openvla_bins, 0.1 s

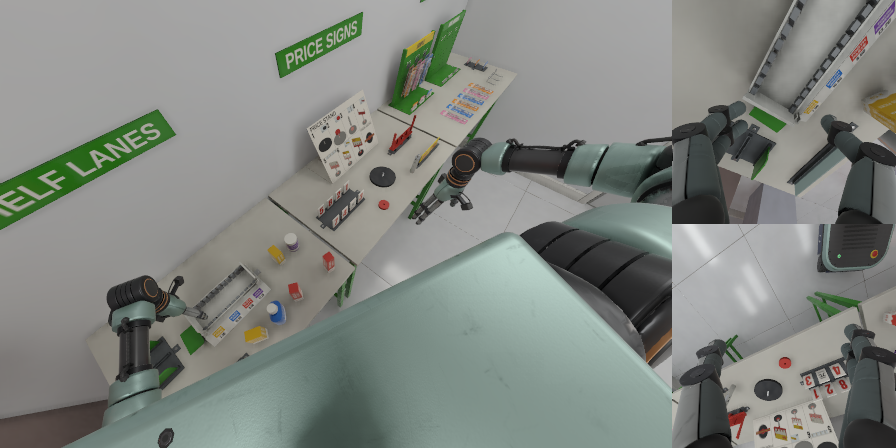R 333 -44 748, 0 52 86, -91 36 -22, 126, tips 0 -75 146, 12 74 147, -12 74 147. L -473 288 721, -1 53 85, 98 16 -9, 83, tips 0 51 145, 12 -49 147, -12 -49 147. Base. Camera 911, 0 -51 -86

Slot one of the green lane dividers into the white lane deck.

128 128 128 128 128 128 255 128 128 128 128 128 128 128 128 128 123 135 126 130 136 140 169 128 128 128 128 128 128 128 128 128 128 128 128
